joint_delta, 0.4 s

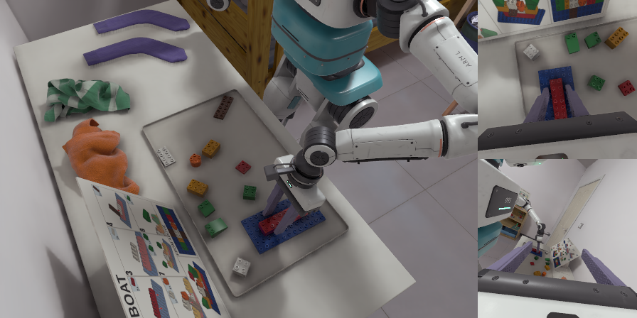R joints 21 26 34 125 -63 98 -47, 347 -195 396, 21 97 -7, 91 -17 38, 128. L joints 65 84 -87 119 -115 59 41, 417 390 39, 30 -1 -95, -2 -100 0, 43. Torso joints 336. Base. Camera 668 667 814, -28 -50 -82, -88 48 0

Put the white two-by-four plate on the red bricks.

R497498501500499501497500 L560426502497527591554500 T502
